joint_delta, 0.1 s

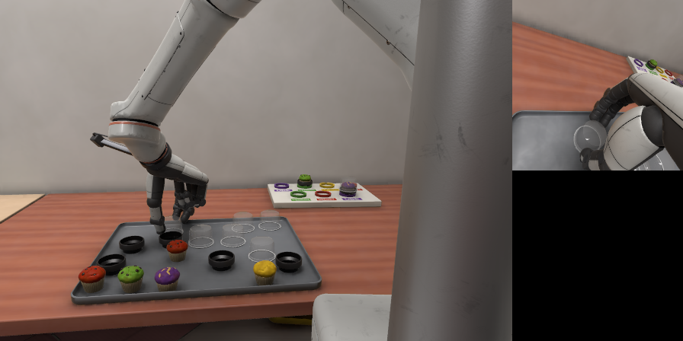R joints -54 40 91 -71 55 105, 570 471 840, 11 10 -99, 91 -41 7, 50, tips 22 31 176, 33 102 178, 9 102 178, -14 57 94, -30 55 84. Torso joints 491. Base. Camera -215 249 1143, 97 2 -22, 3 -100 0

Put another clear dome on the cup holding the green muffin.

R500500500500500500495t500499500i500500500m500494500r500501499l500500500 B500500500
